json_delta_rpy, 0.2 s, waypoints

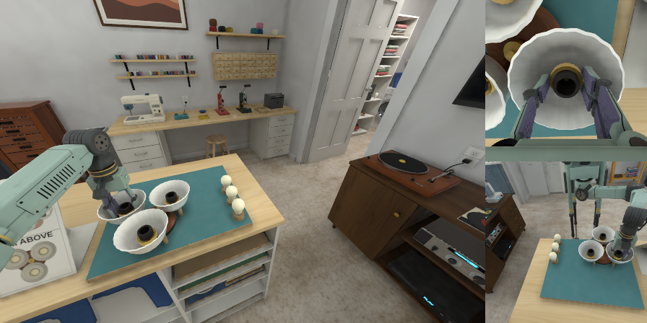R 737 216 98, 0 0 -100, 2 100 0, 50. Base. Camera 240 -31 529, 79 -29 -54, -34 -94 0

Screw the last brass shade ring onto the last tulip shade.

{"arm": {"position": {"x": 1.3, "y": 0.6, "z": -1.0}, "rotation": {"roll": -0.1, "pitch": -0.5, "yaw": -2.7}, "grip": 0.33}, "base": {"forward": 0.0, "left": 0.1, "turn_left": 0.0}}
